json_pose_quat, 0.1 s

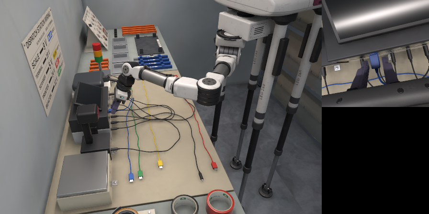R 800 -131 941, 43 -15 -89, -34 -94 0, 30. Base. Camera 1073 865 1649, -38 -72 -57, -88 48 -2
{"arm": {"position": [0.800, -0.131, 0.941], "rotation": [0.038, 0.958, -0.167, 0.231], "gripper": 0.030}, "base": [0.000, 0.000, 0.000]}

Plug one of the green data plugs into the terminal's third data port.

{"arm": {"position": [0.798, -0.128, 0.948], "rotation": [0.037, 0.958, -0.162, 0.231]}}
